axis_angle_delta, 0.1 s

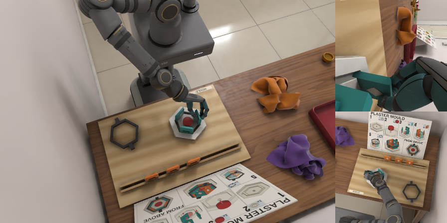R 451 5 70, 68 1 -73, 1 100 3, 9, tips 12 27 105, 18 48 106, 3 49 105. Base. Camera 729 -212 870, -39 12 -91, 32 95 -1

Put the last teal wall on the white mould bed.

position: 0.0 0.1 0.7; gripper: 2.0; thumb: 0.1 -0.7 -0.1; index: 0.0 0.9 -0.1; middle: 0.0 0.7 0.0
base: 0.0 0.0 0.0
